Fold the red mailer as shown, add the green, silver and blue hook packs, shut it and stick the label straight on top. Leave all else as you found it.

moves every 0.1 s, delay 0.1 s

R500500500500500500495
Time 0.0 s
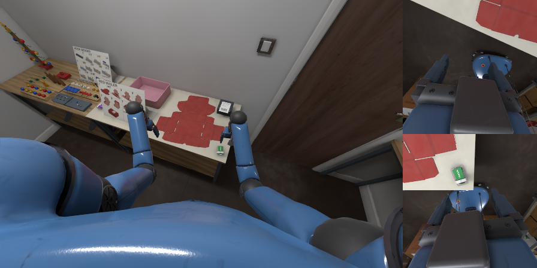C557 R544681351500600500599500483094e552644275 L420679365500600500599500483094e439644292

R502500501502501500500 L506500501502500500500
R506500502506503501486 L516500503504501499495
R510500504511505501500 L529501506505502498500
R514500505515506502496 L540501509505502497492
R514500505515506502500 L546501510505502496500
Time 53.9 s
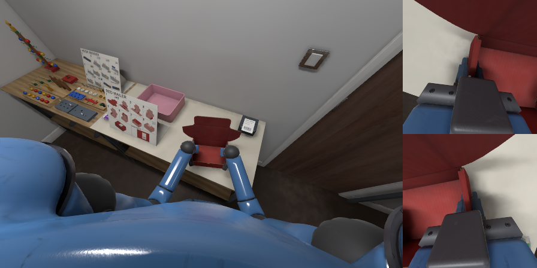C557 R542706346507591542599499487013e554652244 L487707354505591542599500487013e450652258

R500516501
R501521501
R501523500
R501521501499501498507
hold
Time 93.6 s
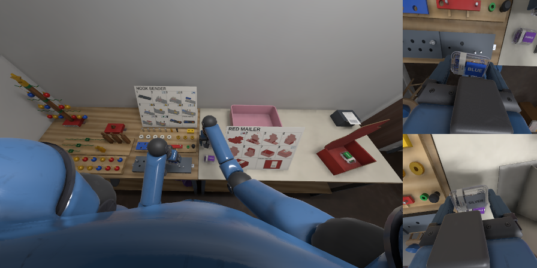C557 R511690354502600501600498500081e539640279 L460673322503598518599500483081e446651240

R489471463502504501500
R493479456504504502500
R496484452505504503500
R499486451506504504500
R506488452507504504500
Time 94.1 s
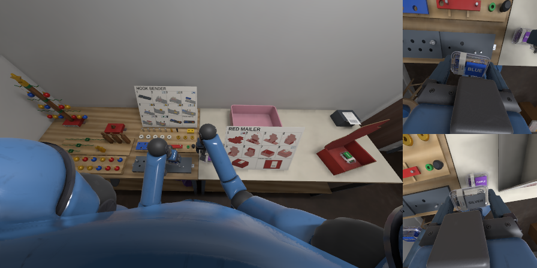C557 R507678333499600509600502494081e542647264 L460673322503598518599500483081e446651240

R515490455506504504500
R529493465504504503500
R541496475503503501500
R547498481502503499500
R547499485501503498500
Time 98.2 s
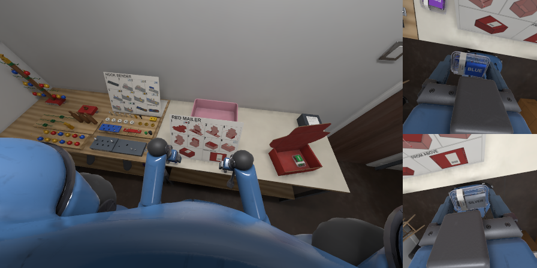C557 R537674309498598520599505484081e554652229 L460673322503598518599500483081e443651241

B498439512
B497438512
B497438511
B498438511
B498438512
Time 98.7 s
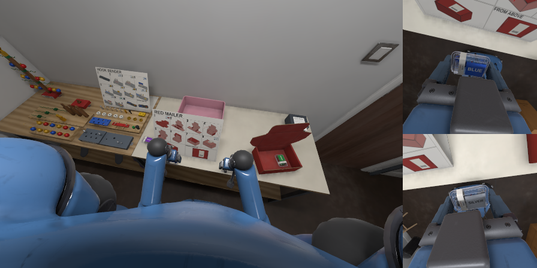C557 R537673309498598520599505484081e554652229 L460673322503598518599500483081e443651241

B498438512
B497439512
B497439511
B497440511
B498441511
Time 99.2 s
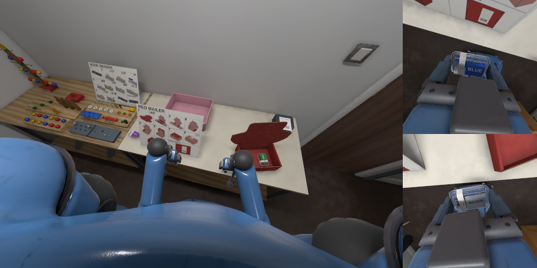C557 R537673309498598520599505484081e554652229 L460673322503598518599500483081e443651241

B498442511
B498443511
B498445511
B498446510
B498448510
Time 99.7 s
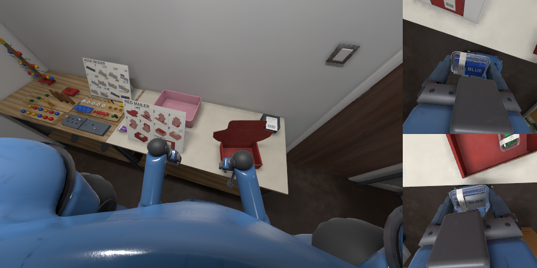C557 R537674309498598520599505484081e555652229 L460673322503598518599500483081e443651241

B498449510
B498451509
B498453509
B498456509
B498458508
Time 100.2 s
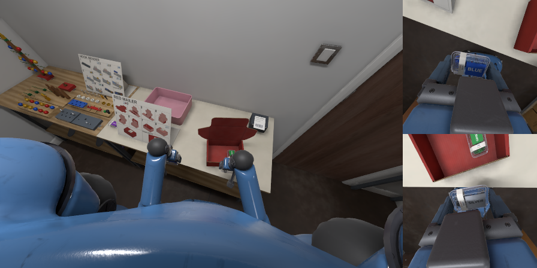C557 R537674309498598520599506484081e557652229 L460673322503598518599500483081e446651240

B498460507
B498463507
B498465507
B499468506
B499471505
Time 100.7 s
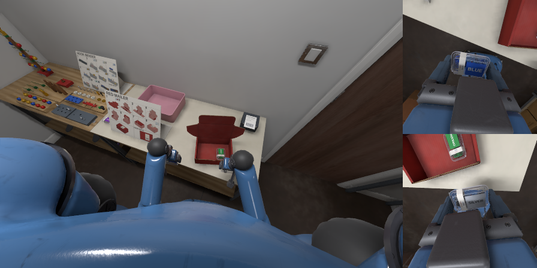C557 R537673309498598520599506484081e557652229 L460673322503598518599500483081e446651241

B499474505
B499477505
B499480504
B499482503
B499485503
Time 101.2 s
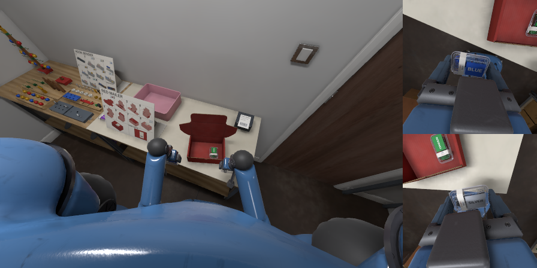C557 R537674309498598520599505484081e556652229 L460673322503598518599500483081e445651241

B499489502
B499492501
B500495501
hold
hold
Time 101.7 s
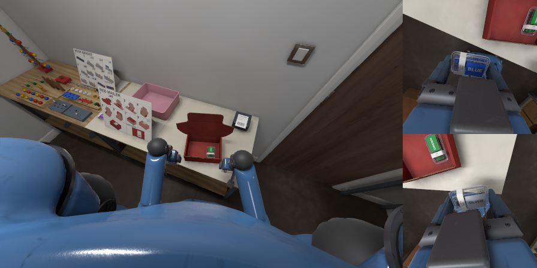C557 R537673309498598520599506484081e557652229 L460673322503598518599500483081e446651241

hold
hold
hold
hold
R500502500 L500502500
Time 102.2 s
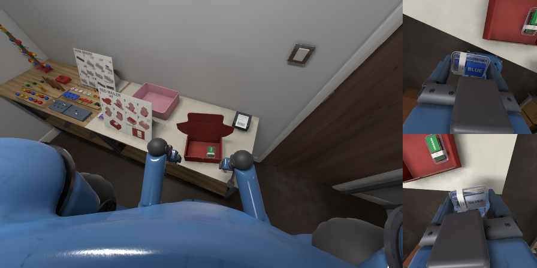C557 R537673309498598520599505484081e558652229 L460673322503598518599500483081e446651240

R500509500e500509500 L500509500e500509500
R500517500e500518500 L500517500e500518501
R500520500e500521501 L500520500e500522501
R500518500e500520501 L500518500e500520501
R500512500e500515501 L500512500e500515501
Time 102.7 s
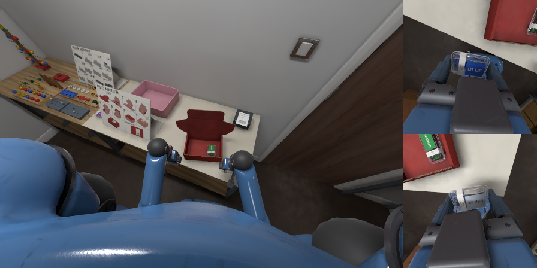C557 R537674309498598520599505484081e558651228 L461674322503598518599500483081e446650240

R500504500 L500504500
hold
hold
hold
R493499508501491500500
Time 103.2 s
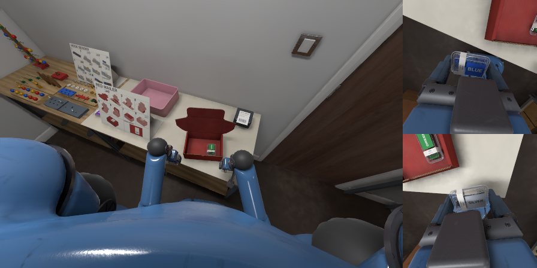C557 R537673309498598520599505484081e558652229 L460673322503598518599500483081e446651240

R484498517502481500500
R476497527502471499500
R470496534502463497500
R468496536502460496500
R468495536502459495500
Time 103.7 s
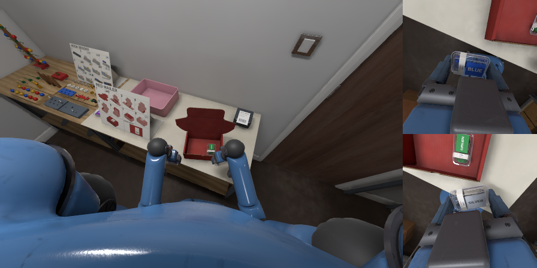C557 R523672324490598519591501541081e552652246 L460673322503598518599500483081e446651240

R468495536502458494500
R468495536502457492500
R468498536501456491500
R470503534498458490500
R477519526495467491500
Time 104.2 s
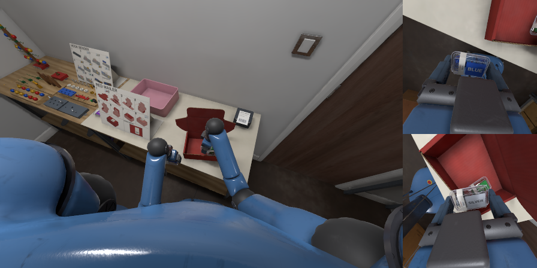C557 R507671343491599512538492592081e543647266 L460673322503598518599500483081e446651240

R485535517493478492500
R493545508494489495500
R499547502496497497500
R502537499498500499500
R501523499
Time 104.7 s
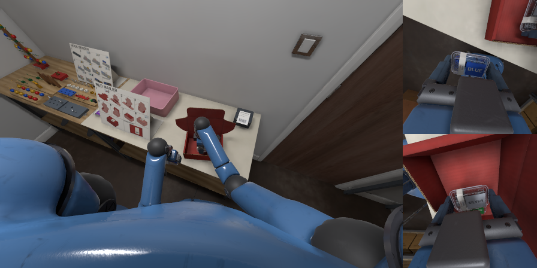C557 R502693350500600500509500600081e536640278 L460673322503598518599500483081e446651240

R501517499
R500516499
R500509499
hold
hold
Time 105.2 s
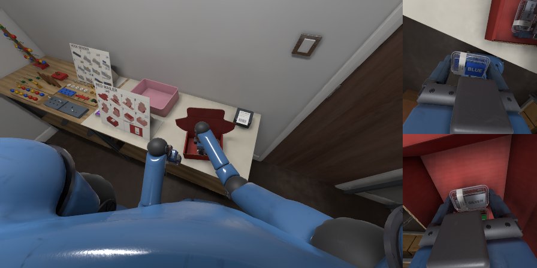C557 R502699349500600500509500600081e536641277 L460673322503598518599500483081e446651240

R500501500500500500510
R500499500
R500491500 L500500500501500500500
R500480500 L501500501501502500500
R500468500 L507498507502510500500
R501459500501501501500 L514497516503521501500
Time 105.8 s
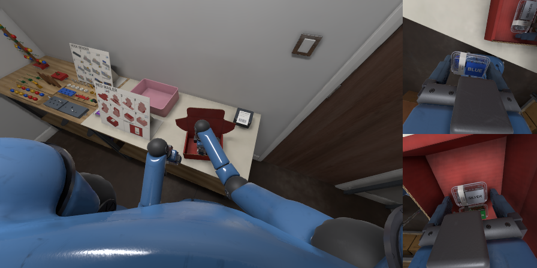C557 R502693349500600500509500600091e536641277 L461673322504598519598500480081e446651240

R502454500503502502500 L522496525503533503500
R505456499504505503500 L528495532504542504500
R518465498506517506500 L530494534505546506500
R532476497508529508500 L529494533505547508500
R541487495506537509500 L529497532504547510500
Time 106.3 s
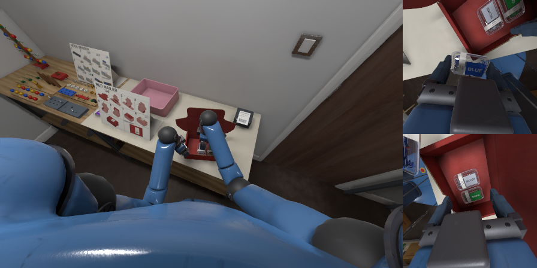C557 R507671349494599510528492596091e539642275 L475671338511597521559510420081e449652255

R545494494502540509500 L527502530503545511500
R547497495500541507500 L521519523496537511500
R546498496500540506500 L513536515490526510500
R546498495501539505500 L506544507490514507500
R546498493501538503500 L501545502492505504500
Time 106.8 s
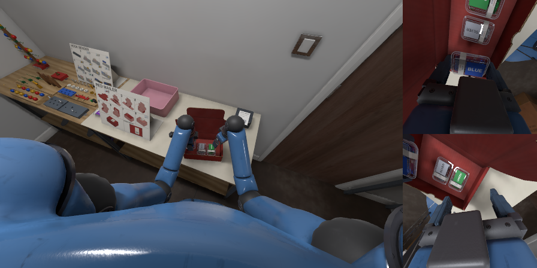C557 R532667346491597521587497549091e549648265 L486682351504600508493508401081e456650275

R546499491501534502500 L499534499495502502500
R545500490501529501500 L499521498497500501500
R537501491501523500500 L500517499
R526501494500516500500 L500515500
R513501497 L499509500
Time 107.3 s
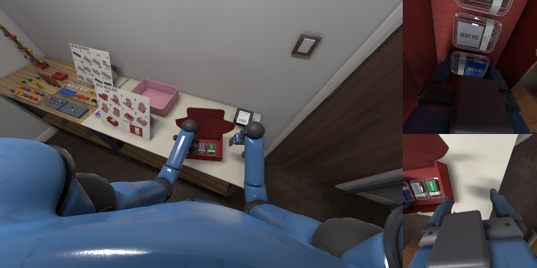C557 R556667341501597525600501492091e555650257 L486698351500600500491500400081e457649277

R503500499500502499500
hold
hold
R503499509499510511495 L500500499500500500510
R507498518498521521490 L501498500
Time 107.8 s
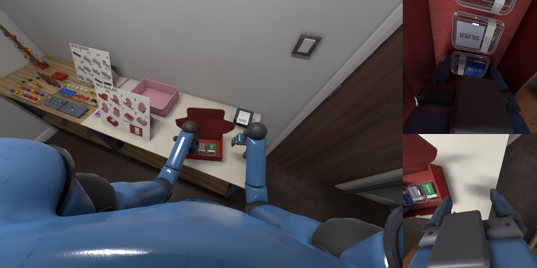C557 R557668341501597525599502488091e555650256 L486699351500600500491500400081e457649277

R509498521495525525500 L501490500
R508497521493525527486 L500480500501500500500
R507495521490525528500 L500468500503500499500
R506495522486525529497 L500459499505500498485
R504495523482524529500 L500456497509500497500
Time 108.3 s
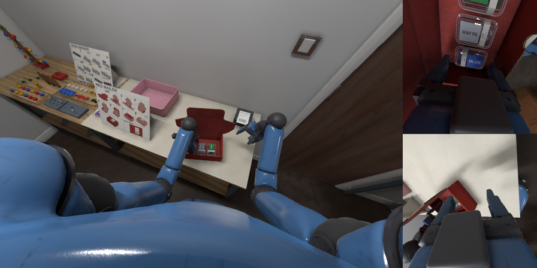C557 R562666354459589519564543437072e565645272 L486685351502600505491505401091e457649276

R503495524479521528500 L501459492512500496460
R500497523476517526500 L503472480510500496460
R497499523474513524500 L505485469506500497460
R494500523476512523500 L505498468502500499460
R492501523478514521497 L504510472498500501460
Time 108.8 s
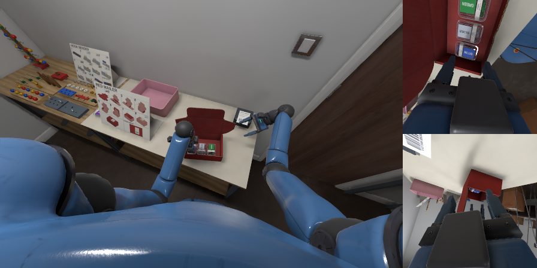C557 R562664366426567503523530407072e575634288 L488672341508598520492520402059e454651266

R487502524480515520500 L503517479495500503500
R478502526482516520500 L502521489493500503500
R472502522486514516500 L501523497492500502500
R472502512493508508500 L500523500492500502500
R477502504 L499519500493500502474
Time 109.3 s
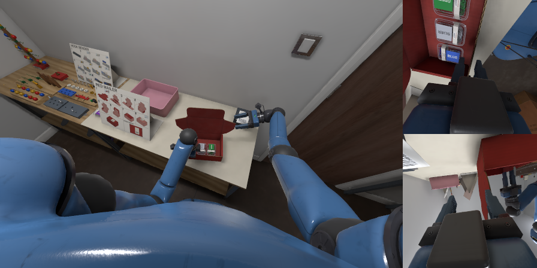C557 R551665379408538508492500400069e579621302 L489683333503600509491509401026e452652261

R488501500 L499510500496500502500
hold
hold
L500500500500500500500
hold
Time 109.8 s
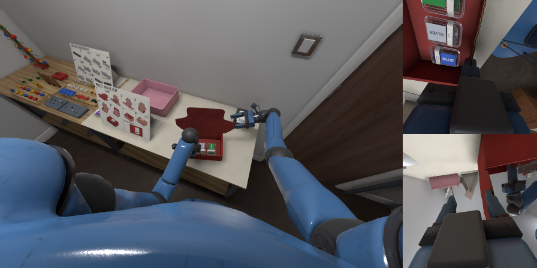C557 R547665380408538509491500400069e576623301 L489687333501600503491503400002e453652264

hold
R499500492
R496500484
R491500477
R485499472
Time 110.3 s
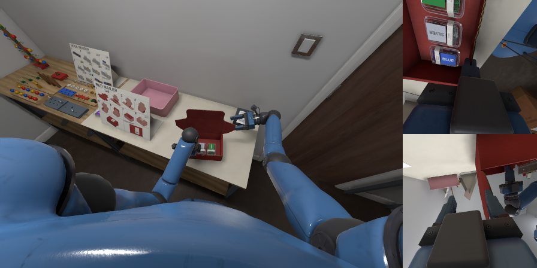C557 R546665375408538509490500400069e575627297 L489687333501600503491503400002e453652264

R477497474
R470495481
R466492489500498501500
R466490496500497501500
R467488504500496501500
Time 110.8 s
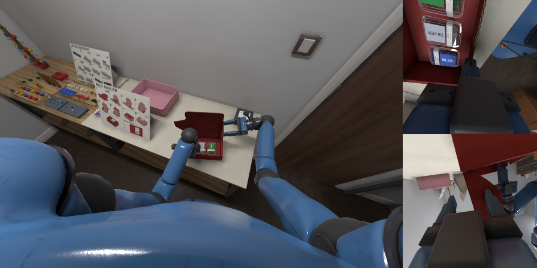C557 R532662365408538507493500400069e567639283 L489687333502600503491504400002e453652263

R470488508500495500477
R482492507
R495497503500499500460
R501500501500500500460
R501500502500501500460
